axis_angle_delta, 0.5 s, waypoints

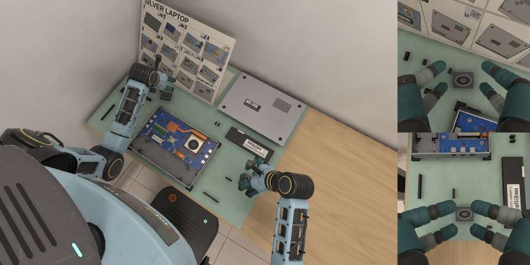R 366 -158 116, 0 50 -86, 100 0 0, 16, tips 19 -16 109, 19 16 109, -19 16 109, -19 -16 109. L 514 315 86, 40 13 -91, 31 -95 0, 48, tips 19 32 131, 19 -32 131, -19 -33 131, -19 33 131. Base. Camera 191 -127 916, 25 22 -94, 55 -83 -5

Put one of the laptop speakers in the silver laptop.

right position: 0.0 0.0 0.0; gripper: 1.6; thumb: 0.0 0.0 0.0; index: 0.0 0.0 0.0; middle: 0.0 0.0 0.0; ring: 0.0 0.0 0.0
left position: -0.1 0.0 -5.7; gripper: 4.2; thumb: 0.0 -0.3 0.0; index: 0.0 0.3 0.0; middle: 0.0 0.4 0.0; ring: 0.0 -0.4 0.0
base: 0.0 0.0 0.0
